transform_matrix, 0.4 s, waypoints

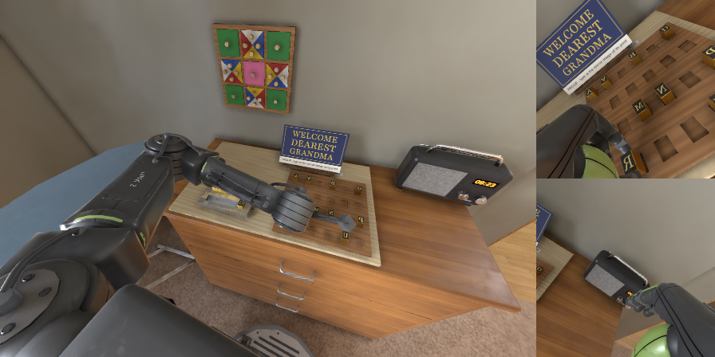R 437 -307 352, 0 0 -100, 100 0 0, 96, tips 15 -12 123, 21 106 124, 4 106 125, -13 107 122, -28 104 102. L 412 69 48, 0 0 -100, -99 -12 0, 10, tips 15 -28 124, 15 -63 126, 6 -44 68, -10 -40 60, -21 -40 54. Base. Head 24 45. Camera 98 31 534, 65 28 -71, 40 -92 0
right matrix: 0.000 1.000 -0.003 0.437 1.000 0.000 0.002 -0.307 0.002 -0.003 -1.000 0.352; gripper: 0.096; thumb: 0.015 -0.012 0.123; index: 0.021 0.106 0.124; middle: 0.004 0.106 0.125; ring: -0.013 0.107 0.122; little: -0.028 0.104 0.102
left matrix: 0.122 -0.993 0.000 0.412 -0.993 -0.122 -0.003 0.069 0.003 0.000 -1.000 0.048; gripper: 0.010; thumb: 0.015 -0.028 0.124; index: 0.015 -0.063 0.126; middle: 0.006 -0.044 0.068; ring: -0.010 -0.040 0.060; little: -0.021 -0.040 0.054
base: 0.000 0.000 0.000
head: 0.410 0.784

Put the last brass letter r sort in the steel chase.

right matrix: 0.000 1.000 -0.003 0.436 1.000 0.000 0.000 -0.308 0.000 -0.003 -1.000 0.352
left matrix: 0.122 -0.992 0.000 0.411 -0.992 -0.122 -0.002 0.097 0.002 0.000 -1.000 0.081; gripper: 0.000; thumb: 0.016 -0.046 0.119; index: 0.018 -0.045 0.120; middle: 0.006 -0.044 0.064; ring: -0.010 -0.040 0.058; little: -0.021 -0.040 0.052
